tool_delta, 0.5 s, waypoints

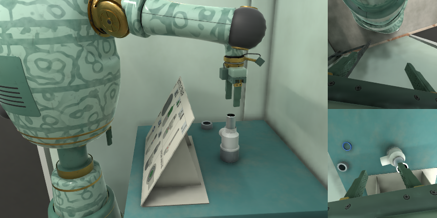R 226 331 916, 0 100 0, 12 0 -99, 69. L -303 541 1060, 1 100 0, -86 1 50, 110. Base. Camera 537, -2 36 93, 100 4 0

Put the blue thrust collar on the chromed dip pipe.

R538400540500500471500 L500500500 B500500500
